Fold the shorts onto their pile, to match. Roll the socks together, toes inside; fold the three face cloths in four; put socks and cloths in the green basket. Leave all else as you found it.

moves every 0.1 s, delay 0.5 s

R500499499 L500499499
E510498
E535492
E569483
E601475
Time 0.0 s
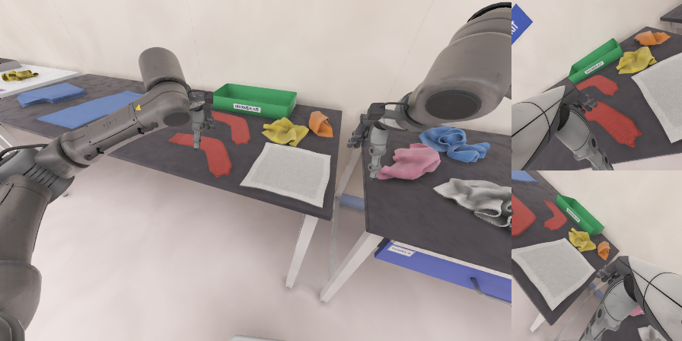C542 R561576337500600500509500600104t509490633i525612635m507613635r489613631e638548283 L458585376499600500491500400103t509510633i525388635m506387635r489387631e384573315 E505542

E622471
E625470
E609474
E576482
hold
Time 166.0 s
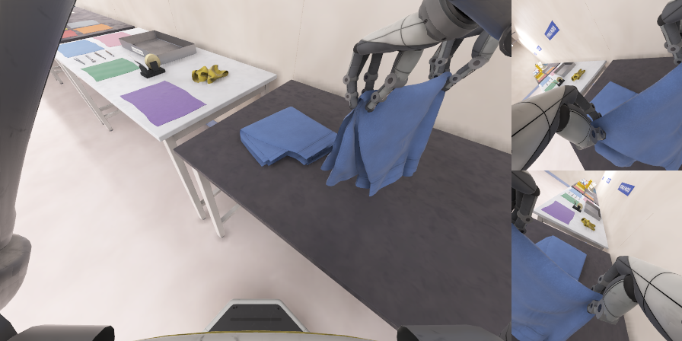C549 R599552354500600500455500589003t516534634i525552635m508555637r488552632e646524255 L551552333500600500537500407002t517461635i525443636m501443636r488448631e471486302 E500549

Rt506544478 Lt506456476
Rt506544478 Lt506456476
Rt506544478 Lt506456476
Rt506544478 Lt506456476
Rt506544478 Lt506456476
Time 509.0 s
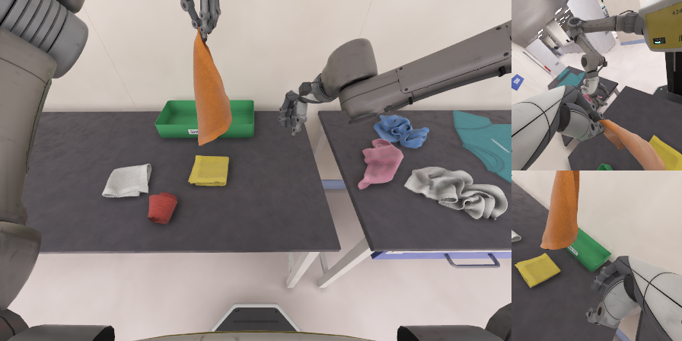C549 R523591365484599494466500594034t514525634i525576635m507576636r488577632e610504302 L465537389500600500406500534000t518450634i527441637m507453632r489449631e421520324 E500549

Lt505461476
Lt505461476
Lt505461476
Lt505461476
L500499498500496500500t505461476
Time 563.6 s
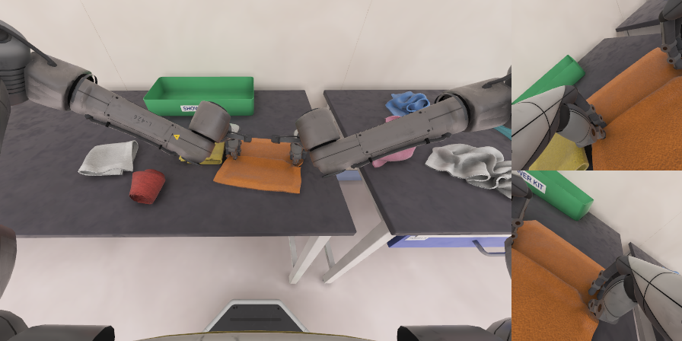C549 R531619359500600500515500599023t516532633i527571637m505572636r488575633e610537316 L480620367500600501484501401000t517460635i525446636m503441636r489448632e399529320 E500549

Lt506455475
Lt506455475
Lt506455475
Lt506455475
Lt506455475
Lt506455475
Lt506455475
Lt506455475
Lt506455475
Lt506455475
Lt506455475
Lt506455475
Lt506455475
R500495499 Lt506455475
R499487498499500499500 Lt506455475
R499485494 Lt506455475
R498491490 Lt506455475
R498500490 Lt506455475
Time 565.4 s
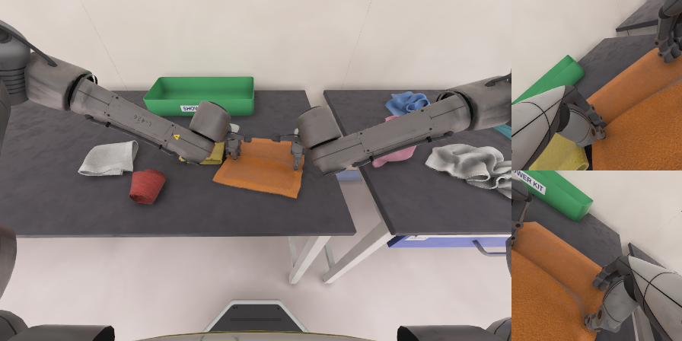C549 R531618360500600500515500599054t513516634i525586635m507586635r489586631e610537315 L480620367499600501484501401000t517460635i525446636m503441636r489448632e399529320 E500549

R498508493 Lt506455475
R499512496 Lt506455475
R500512498e497507503 Lt506455475
R500509499 Lt506455475
Lt506455475
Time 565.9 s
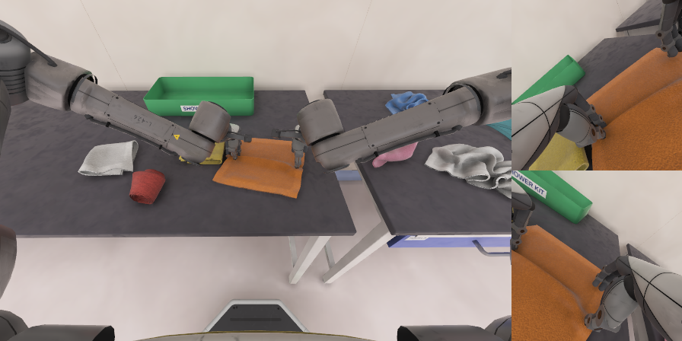C549 R531614357500600499515500599054t513516634i525586635m507586635r489586631e610534315 L480620367500600501484501401000t517460635i525446636m503441636r489448632e399529320 E500549

Lt506455475
Lt506455475
Lt506455475
R500500500 Lt506455475
R500501500 Lt506455475
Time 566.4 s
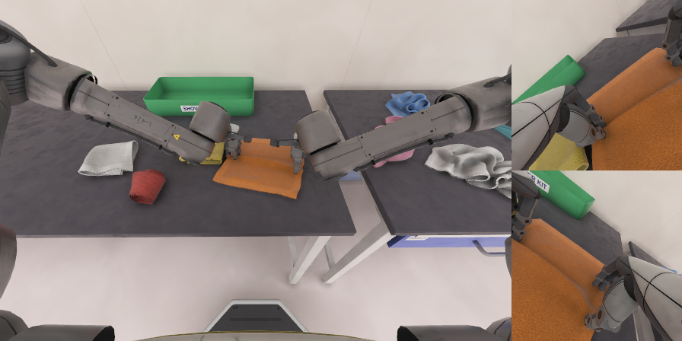C549 R531619355501600499515501599054t513516634i525586635m507586635r489586631e609537316 L480620367500600501484501401000t517460635i525446636m503441636r489448632e399529320 E500549

R500503499 Lt506455475
R499503499 Lt506455475
R499503499 Lt506455475
R500503499 Lt506455475
R500503499 Lt506455475
R500503499 Lt506455475
Lt506455475
R500503499 Lt506455475
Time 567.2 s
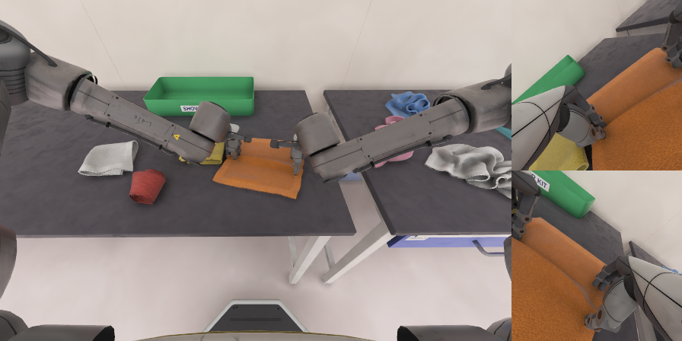C549 R531620356501600499515501599054t513516634i525586635m507586635r489586631e609538316 L480620367499600501484501401000t517460635i525446636m503441636r489448632e399529320 E500549

Lt506455475
Rt500501499 Lt506455475
Rm500501500 Lt506455475
Lt506455475
Lt506455475
Rt501503500i500497500m500497500r500497500 Lt506455475
R500503499t501505501i500495500m500496501r500495500 Lt506455475
Lt506455475
Rt501504500i500495500m500496500r500495500 Lt506455475
Rt501504500i500495500m500495500r500495500 Lt506455475
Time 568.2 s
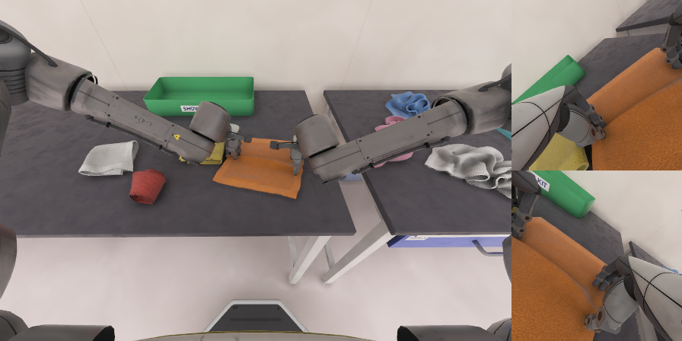C549 R531621356501600500515500599053t513516633i525585635m507585635r489586631e609539316 L480620368500600501484501401000t517460635i525446636m503441636r489448632e399529320 E500549

Rt501504500i500495500m500495500r500495500 Lt506455475
Rt501504500i500495500m500495500r500495500 Lt506455475
Rt501504500i500495500m500495500r500495500 Lt506455475
Rt501505500i500495500m500495500r500495500 Lt506455475
Ri500495500m500496500r500495500 Lt506455475
Rt501505500i500495500m500496500r500495500 Lt506455475
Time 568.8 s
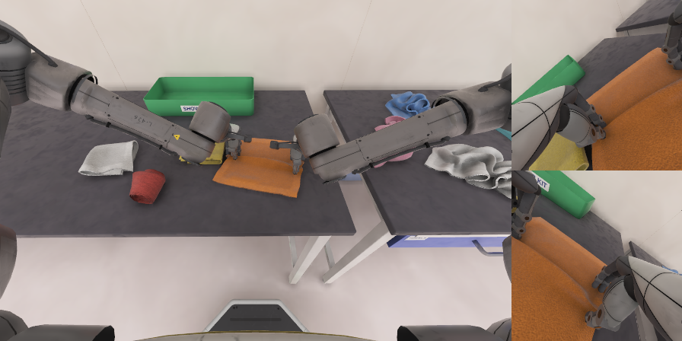C549 R531620356501600500515500599044t514520634i525581635m507581635r489579631e609539316 L480620368500600501484501401000t517460635i525446636m503441636r489448632e399529320 E500549

Rt501505500i500495500m500496500r500495500 Lt506455475
R500503499t501505500i500495500m500496500r500495500 Lt506455475
Rt501505500i500495500m500496500r500495500 Lt506455475
Rt501505500i500494500m500496501r500495500 Lt506455475
Rt501506500i500494500m500496501r500495500 Lt506455475
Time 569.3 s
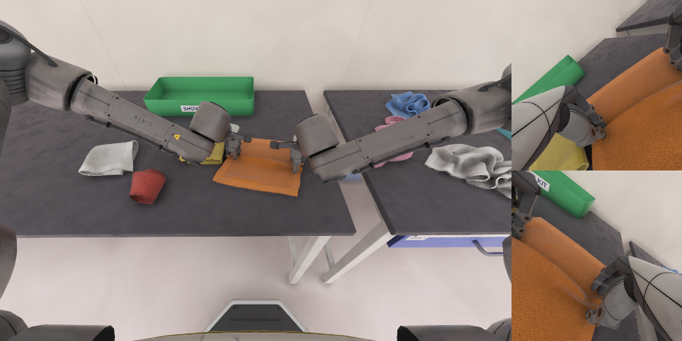C549 R531620356500600500515500599033t514524634i525574635m507573635r489572631e609539316 L480620368500600501484501401000t517460635i525446636m503441636r489448632e399529320 E500549

Rt501506500i500494500m500495500r500495500 Lt506455475
R500503498t501506500i500494500m500495500r500495500 Lt506455475
Rt501506500i500493500m500495500r500495500 Lt506455475
Rt501507500i500493500m500495500r500495500 Lt506455475
R500503499t501503499i499492499m500494499r500495500 Lt506455475
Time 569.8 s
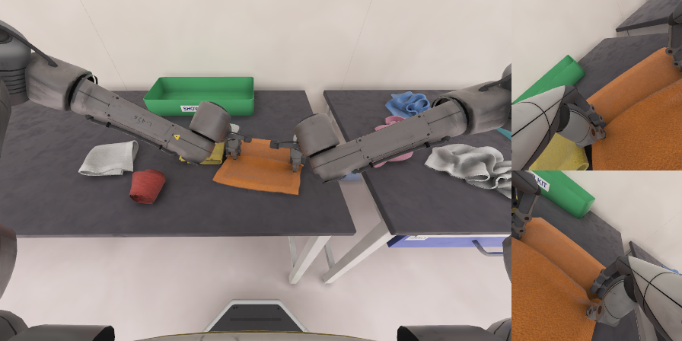C549 R531620356500600500515500599022t515529634i525567636m507568635r489564631e609539316 L480620368500600501484501401000t517460635i525446636m503441636r489448632e399529320 E500549

R500503499i499496499m500494500r500494500 Lt506455475
Rm500494500 Lt506455475
Rm500494499 Lt506455475
Rt501505499i500496499m500498499 Lt506455475
Rt502521494i498488496m499495497r500499499 Lt506455475
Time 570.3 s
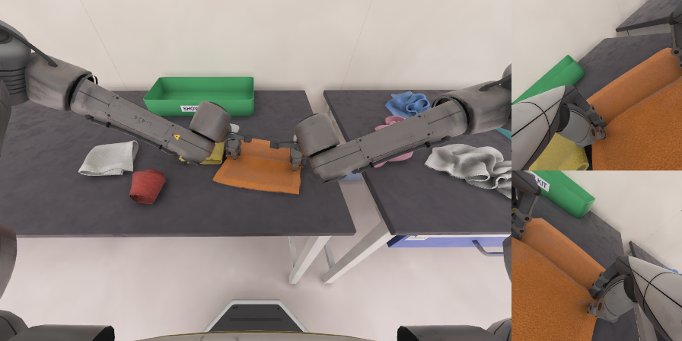C549 R531620356500600500515500599011t516533635i526560637m507561636r489557632e609539316 L480620368500600501484501401000t517460635i525446636m503441636r489448632e399529320 E500549

Rt504536486i496480491m499490495 Lt506455475
Rt506546477i494476487m499486492 Lt506455475
Rt506544478i495477488 Lt506455475
R500503499t506544478i496476488 Lt506455475
Rt506544478m496486493 Lt506455475
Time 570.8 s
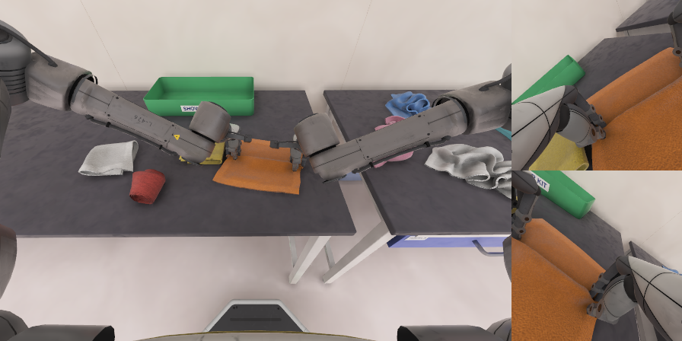C549 R531620356500600500515500599009t515532635i525558636m507556636r489552632e609539316 L480620367500600501484501401000t517460635i525446636m503441636r489448632e399529320 E500549

Rt506544477m496485493 Lt506455475
Rt506545477i494476487 Lt506455475
Rt506545477m497484492 Lt506455475
Rt506545477 Lt506455475
R500504499t506545477 Lt506455475
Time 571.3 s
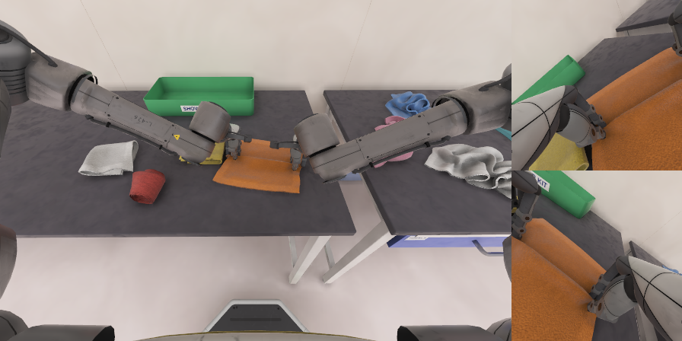C549 R531620356500600499515500599002t516536634i524553635m510556635r489552631e609539316 L480620368500600501484501401000t517460635i525446636m503441636r489448632e399529320 E500549

Rt506545477 Lt506455475
R500503499t506545477 Lt506455475
Rt506545477 Lt506455475
Rt506545477 Lt506455475
Rt506545477 Lt506455475
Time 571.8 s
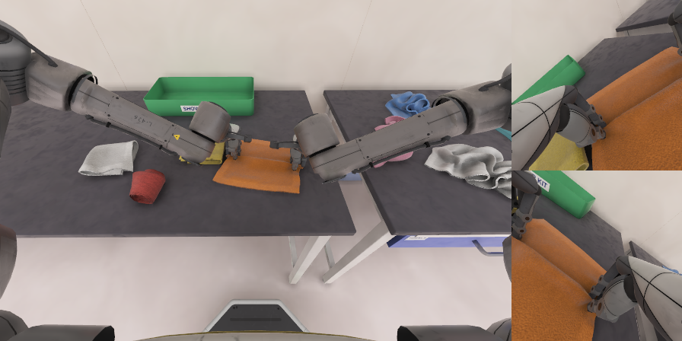C549 R530620356500600500515500599001t516536634i525552635m505555636r489551631e609539316 L480620368500600501484501401000t517460635i525446636m503441636r489448632e399529320 E500549

Rt506545477 Lt506455475
Rt506545477 Lt506455475
Rt506545477 Lt506455475
Rt506545477 Lt506455475
Rt506545477 Lt506455475
Rt506545477 Lt506455475
Rt506545477 Lt506455475
Rt506545477 Lt506455475
Rt506545477 Lt506455475
Rt506545477 Lt506455475
Rt506545477 Lt506455475
Rt506545477 Lt506455475
Rt506545477 Lt506455475
Rt506545477 Lt506455475
Rt506545477 Lt506455475
Rt506545477 Lt506455475
R501499499t506545477 L499498499499499500500t506455475
R501491499t506545477 L499489499t506455475
R501480498t506545477 L500477498t506455475
R502469498501499500500t506545477i493476487 L501466496500499500500t506455475
R504465498501498500500t506545477 L503462494500498500500t506455475e502472492
R505465499500497501500t506545477 L504463493500497500500t506455475e505471492
R508467500500496500500t506545477m499484492 L507465491499495500500t506455475
R512468502500494500500t506545477e515478481 L511467489499494500500t506455475
